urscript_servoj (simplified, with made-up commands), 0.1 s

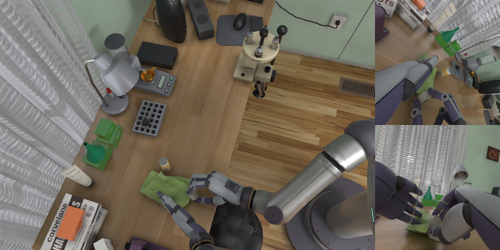R joints -39 72 58 68 -57 -36, 714 133 61, 73 16 -67, 64 -51 57, 24, tips 18 31 137, 24 72 137, 6 71 138, -11 28 71. L joints 5 61 39 45 60 20, 719 125 97, -10 -98 -19, -87 -1 50, 34, tips 61 -114 82, 33 -159 105, 6 -170 111, -22 -157 110. Camera 632 315 1025, 14 -39 -91, -98 -18 -7
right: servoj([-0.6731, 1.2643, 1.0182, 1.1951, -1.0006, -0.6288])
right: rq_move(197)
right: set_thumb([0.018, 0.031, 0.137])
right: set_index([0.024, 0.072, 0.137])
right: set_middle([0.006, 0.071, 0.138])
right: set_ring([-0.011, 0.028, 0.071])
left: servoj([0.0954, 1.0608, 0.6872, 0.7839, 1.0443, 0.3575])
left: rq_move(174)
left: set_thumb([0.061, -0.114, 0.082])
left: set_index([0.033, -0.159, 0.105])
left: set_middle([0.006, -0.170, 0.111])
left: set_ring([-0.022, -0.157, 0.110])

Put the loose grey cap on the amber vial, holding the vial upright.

right: servoj([-0.6753, 1.2545, 1.0373, 1.1910, -1.0052, -0.6191])
right: rq_move(232)
right: set_thumb([0.019, 0.051, 0.132])
right: set_index([0.023, 0.061, 0.134])
right: set_middle([0.005, 0.061, 0.134])
left: servoj([0.0967, 1.0667, 0.6791, 0.7819, 1.0507, 0.3665])
left: set_index([0.034, -0.158, 0.106])
left: set_middle([0.005, -0.169, 0.111])
left: set_ring([-0.022, -0.161, 0.105])
